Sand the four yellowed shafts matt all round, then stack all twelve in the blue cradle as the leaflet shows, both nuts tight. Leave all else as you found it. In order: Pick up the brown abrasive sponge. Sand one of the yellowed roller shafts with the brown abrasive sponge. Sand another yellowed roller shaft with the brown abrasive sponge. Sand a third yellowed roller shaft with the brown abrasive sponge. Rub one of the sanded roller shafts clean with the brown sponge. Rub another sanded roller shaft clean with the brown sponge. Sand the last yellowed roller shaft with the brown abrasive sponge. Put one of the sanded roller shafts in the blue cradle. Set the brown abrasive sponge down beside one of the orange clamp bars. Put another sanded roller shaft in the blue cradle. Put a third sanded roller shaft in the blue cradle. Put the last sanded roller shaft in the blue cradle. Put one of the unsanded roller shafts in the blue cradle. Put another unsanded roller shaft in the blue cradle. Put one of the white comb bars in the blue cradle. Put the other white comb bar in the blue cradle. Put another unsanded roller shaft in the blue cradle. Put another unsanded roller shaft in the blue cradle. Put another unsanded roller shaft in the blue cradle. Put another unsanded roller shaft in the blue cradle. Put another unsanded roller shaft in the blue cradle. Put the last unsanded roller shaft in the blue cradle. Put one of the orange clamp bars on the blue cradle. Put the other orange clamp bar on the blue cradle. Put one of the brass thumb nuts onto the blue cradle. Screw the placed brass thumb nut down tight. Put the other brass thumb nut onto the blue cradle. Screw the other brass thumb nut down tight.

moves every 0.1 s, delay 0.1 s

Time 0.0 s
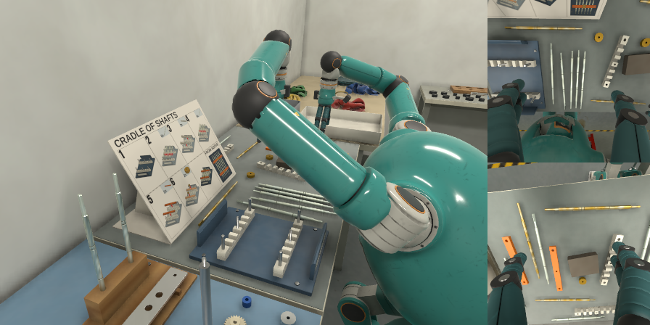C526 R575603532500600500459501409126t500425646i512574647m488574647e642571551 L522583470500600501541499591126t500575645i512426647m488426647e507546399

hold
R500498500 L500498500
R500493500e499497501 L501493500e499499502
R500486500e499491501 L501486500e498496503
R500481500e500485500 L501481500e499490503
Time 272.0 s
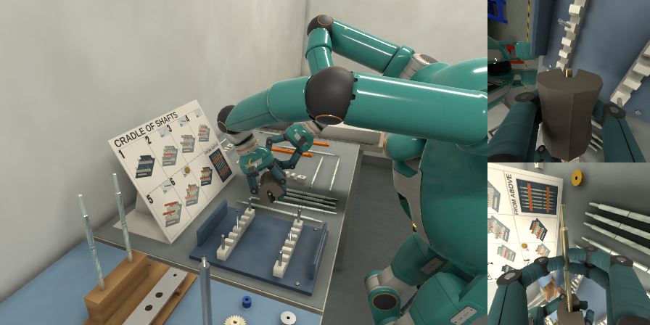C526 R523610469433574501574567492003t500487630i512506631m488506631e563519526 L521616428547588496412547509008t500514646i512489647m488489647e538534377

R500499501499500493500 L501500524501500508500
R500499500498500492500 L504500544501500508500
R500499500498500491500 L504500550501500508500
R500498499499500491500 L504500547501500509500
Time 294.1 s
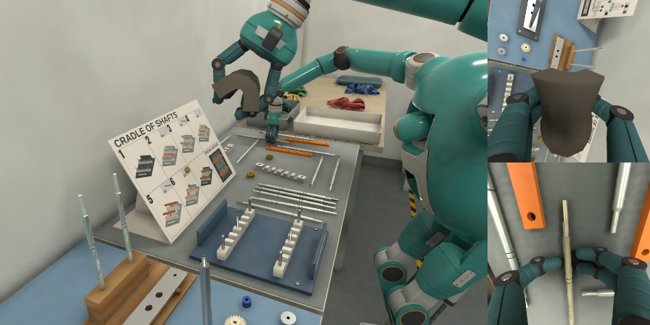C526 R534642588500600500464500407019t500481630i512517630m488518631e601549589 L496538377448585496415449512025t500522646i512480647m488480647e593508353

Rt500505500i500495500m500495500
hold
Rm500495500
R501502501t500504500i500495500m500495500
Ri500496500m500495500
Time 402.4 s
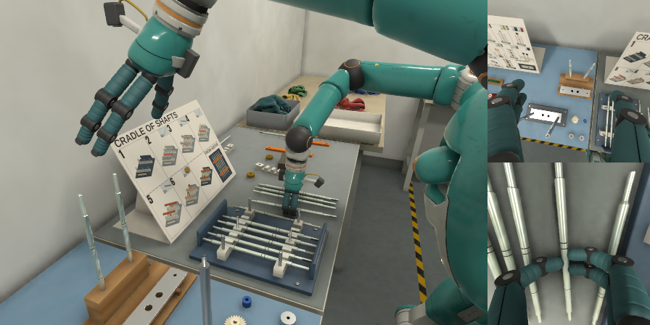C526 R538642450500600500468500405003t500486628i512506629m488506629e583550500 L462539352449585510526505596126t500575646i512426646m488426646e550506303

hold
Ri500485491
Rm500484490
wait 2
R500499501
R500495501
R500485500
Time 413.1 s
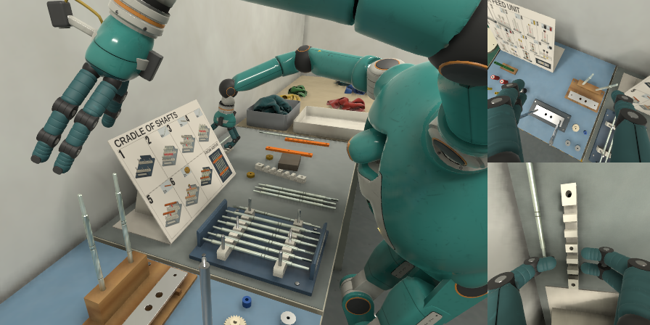C526 R478631544490599504593511464033t500474630i512524631m488524630e554547551 L452539341448585496500505600126t500575646i512426646m488426646e550506317

R500526502497499491500
R500523502498500493500
R500517501
R499510500
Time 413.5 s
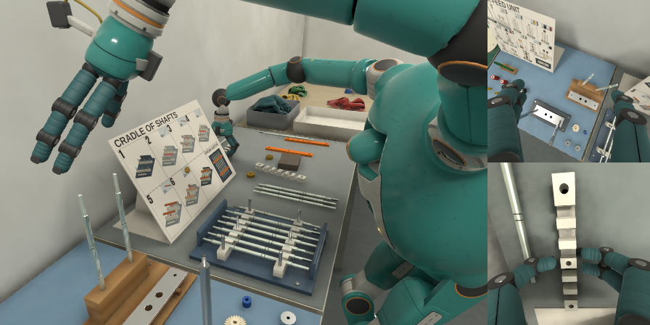C526 R478641544500600500593500464033t500474630i512524631m488524630e548555545 L452539341448585496500505600126t500575646i512426646m488426646e550506317

R500505500
hold
hold
Rt500506500i500496500m500496500
Ri500495500m500495500
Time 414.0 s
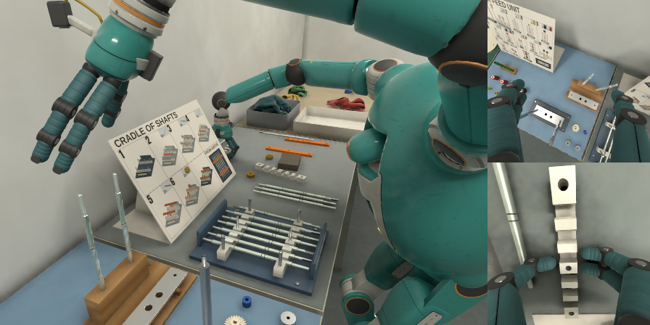C526 R478642544500600500593500464033t500474630i512524630m488524630e548556545 L452539341448585496500505600126t500575646i512426646m488426646e550506317

Rt500506500
Ri500495500m500495500
Rt500502500i500495500m500496500
Rt500499500m500496501
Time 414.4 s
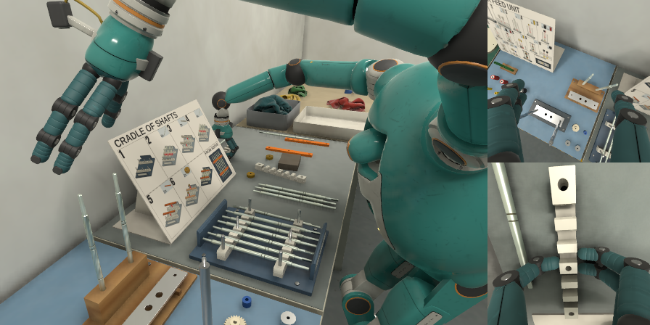C526 R478642544500600500593500464021t500481630i512519630m488519630e548556545 L452539341448585496500505600126t500575646i512426646m488426646e550506317

Ri500500499m500500501
Rt500506496i500495497m500495497
Rt500514491i500490494m500490494
Rt500519488i500486493m500485492
Rt500516490
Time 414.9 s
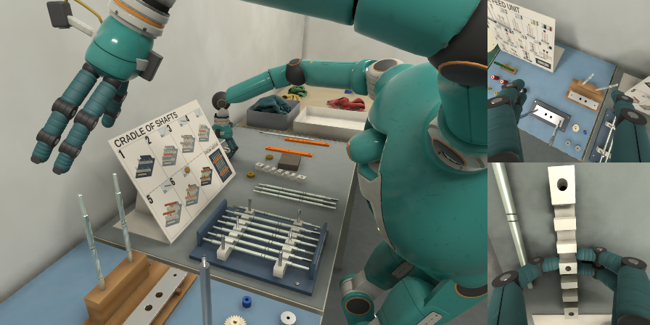C526 R478642544500600500593500464017t500482628i512516629m488516630e548556545 L452539341448585496500505600126t500575646i512426646m488426646e550506317

Rt500518489i500485493m500485492
hold
Rt500518489m500485492
hold
R500499500
R500497500
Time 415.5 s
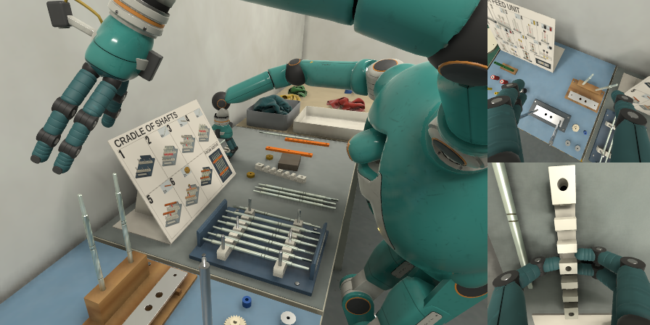C526 R478642544500600500593500464016t500482629i512516630m488516630e548556545 L452539341448585496500505600126t500575646i512426646m488426646e550506317

R500493500
R500485500
R500477500
R500466500e504479504
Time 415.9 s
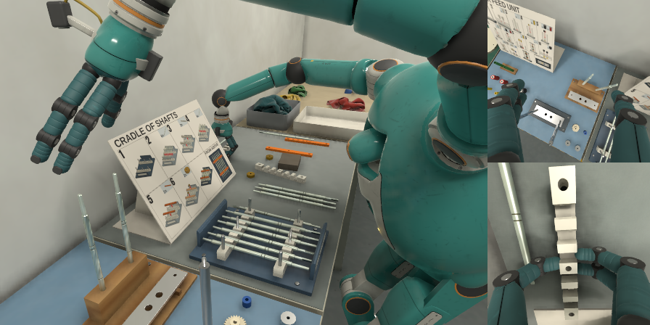C526 R478639544500600500593500464016t500483629i512516630m488516630e549554546 L452539341448585496500505600126t500575646i512426646m488426646e550506317

R500458500e504476504
R500454499e504476503
R500454500
R500453500
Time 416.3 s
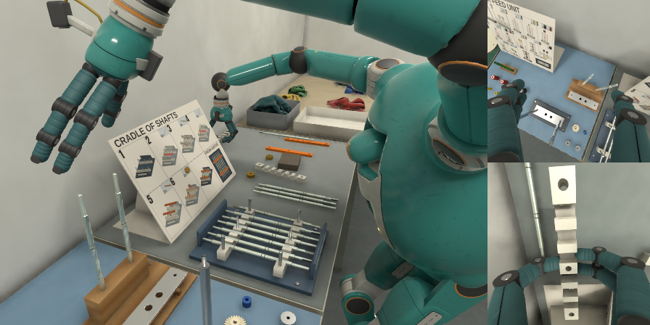C526 R478622544499600500593501464016t500483629i512516630m488516630e551545548 L452539341448585496500505600126t500575646i512426646m488426646e550506317

R500454499
R500453499
R500453500
R500454500e500479495
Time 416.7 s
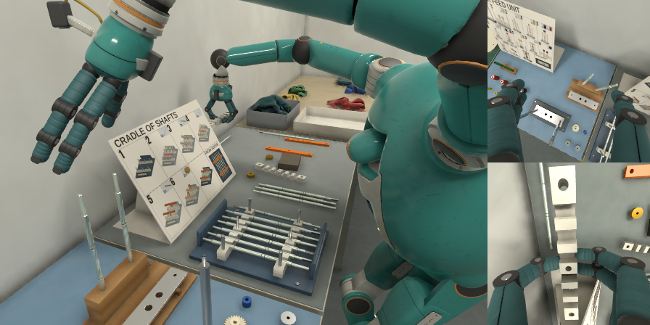C526 R478599544499600500593501465016t500483629i512516630m488516630e554535548 L452539341448585496500505600126t500575646i512426646m488426646e550506317

R500455498499501499500
R501462490
R503473481500500500500
R504484469
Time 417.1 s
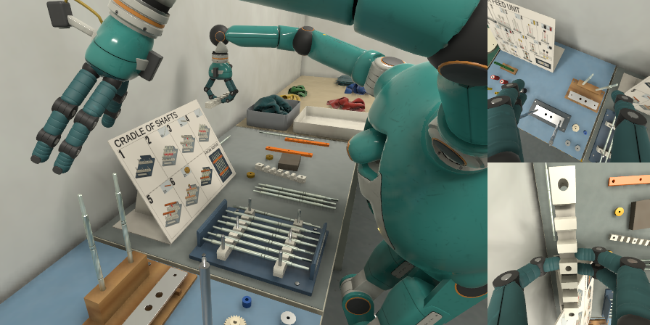C526 R479582541500600500593500464016t500483629i512516630m488516630e554528546 L452539341448585496500505600126t500575646i512426646m488426646e550506317

R505493460
R506499454
R506500453499500500500e496495495
R506500453e495494493
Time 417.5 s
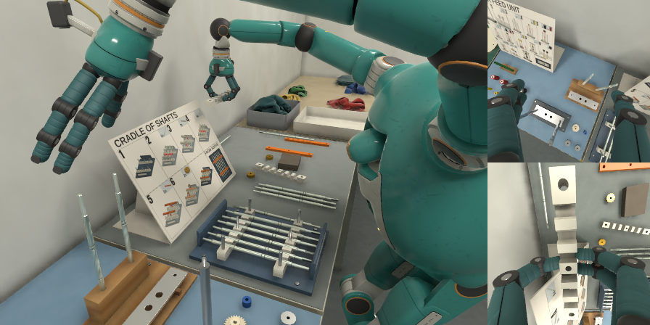C526 R482579524500600501593501464016t500483629i512516630m488516630e553526545 L452539341448585496500505600126t500575646i512426646m488426646e550506317

R507500453e493493491
R507500453
R507500454
R506499454
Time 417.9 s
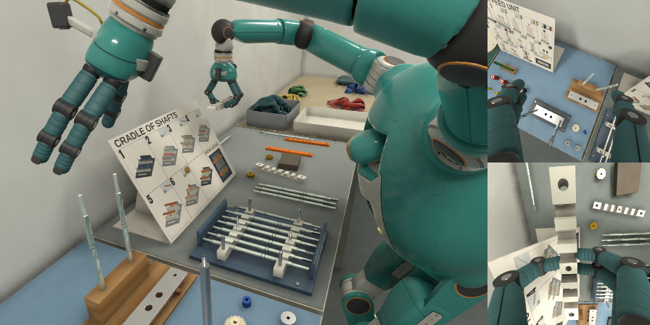C526 R485579507500600501593500464016t500483629i512516630m488516630e551524542 L452539341448585496500505600126t500575646i512426646m488426646e549506317

R506500454
R506500453e487495482
R507500453e486493479
R507499453e486495478
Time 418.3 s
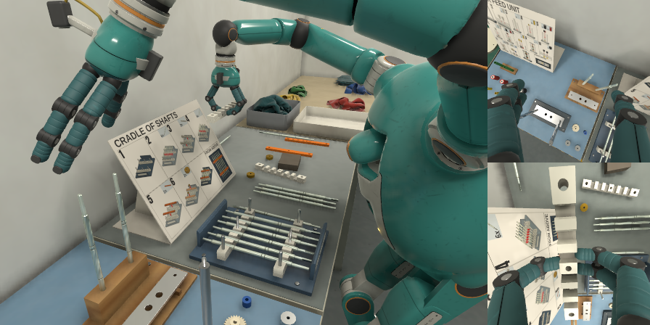C526 R488579484500600500593501464016t500483629i512516630m488516630e544521532 L452539341448585496500505600126t500575646i512426646m488426646e550506317

R507500454e486496477
R506499454499500500500m500484491
R507502454
R506501454
